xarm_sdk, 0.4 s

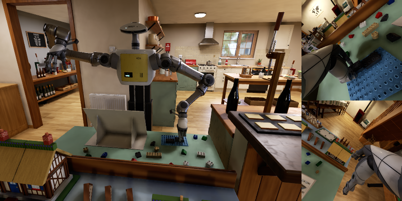R 452 -384 530, 0 0 -100, 100 0 0, 104, tips 9 -10 133, 25 112 135, 7 113 135, -11 113 131. L 338 372 42, 0 0 -100, -100 -1 0, 14, tips 15 -29 134, 16 -70 135, 7 -48 68, -11 -46 60. Base. Camera 1329 292 637, -94 -12 -30, -13 99 0
right.set_servo_cartesian([451.9, -383.8, 530.4, -179.9, 0.0, 90.0])
right.set_gripper_position(850)
right.move_thumb(8.8, -10.0, 133.1)
right.move_index(24.9, 112.3, 134.9)
right.move_middle(6.5, 112.7, 135.3)
right.move_ring(-11.4, 113.1, 131.3)
left.set_servo_cartesian([337.6, 372.2, 42.3, -179.9, 0.3, -89.3])
left.set_gripper_position(114)
left.move_thumb(15.0, -28.9, 133.9)
left.move_index(16.2, -69.5, 135.3)
left.move_middle(7.1, -48.4, 67.6)
left.move_ring(-11.1, -46.3, 59.9)
base.move(0.0, 0.0, 0.0)

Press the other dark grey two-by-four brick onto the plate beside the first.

right.set_servo_cartesian([452.3, -383.9, 530.2, -179.9, -0.1, 90.0])
right.move_thumb(8.8, -9.9, 133.1)
right.move_index(24.9, 112.2, 134.9)
right.move_ring(-11.4, 113.0, 131.4)
left.set_servo_cartesian([337.5, 372.1, 35.7, -179.9, 0.2, -89.2])
left.set_gripper_position(2)
left.move_thumb(19.0, -70.9, 114.9)
left.move_index(25.4, -26.6, 113.2)
left.move_middle(7.1, -48.5, 67.5)
left.move_ring(-11.0, -45.4, 60.5)
base.move(0.0, 0.1, 0.0)
